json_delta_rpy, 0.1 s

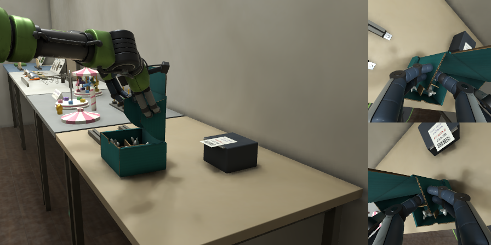R 494 -28 177, 47 24 -85, -31 -86 -42, 0, tips 0 -10 143, 12 4 142, -12 12 145. L 494 119 177, 47 -24 -85, 30 -86 42, 1, tips 0 10 143, 12 -3 141, -12 -12 146. Base. Camera 101 -868 382, 49 83 -25, 86 -50 0

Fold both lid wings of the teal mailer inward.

{"right": {"position": {"x": -3.8, "y": -0.5, "z": -2.9}, "rotation": {"roll": 0.2, "pitch": -0.5, "yaw": 1.0}, "thumb": {"thumb_x": 0.0, "thumb_y": 1.8, "thumb_z": -1.2}, "index": {"index_x": 0.0, "index_y": -1.6, "index_z": -0.9}, "middle": {"middle_x": 0.0, "middle_y": -1.6, "middle_z": -0.6}}, "left": {"position": {"x": -3.5, "y": 0.3, "z": -2.8}, "rotation": {"roll": -0.4, "pitch": -0.6, "yaw": -1.1}, "thumb": {"thumb_x": 0.0, "thumb_y": -2.1, "thumb_z": -1.5}, "index": {"index_x": 0.0, "index_y": 2.1, "index_z": -1.4}, "middle": {"middle_x": 0.0, "middle_y": 2.0, "middle_z": -1.0}}}
